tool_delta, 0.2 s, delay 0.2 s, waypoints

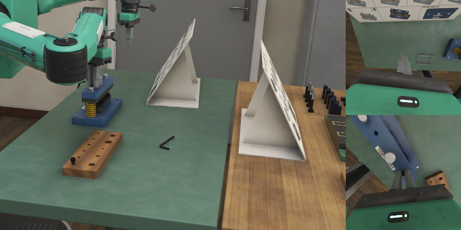R -234 455 1543, -1 100 0, 86 1 -51, 12. L -153 400 1954, 0 100 0, -27 0 -96, 0. Base. Camera 582, 2 34 94, 100 -5 0

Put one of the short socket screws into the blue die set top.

R500501501500500561488 L500500501500500499500
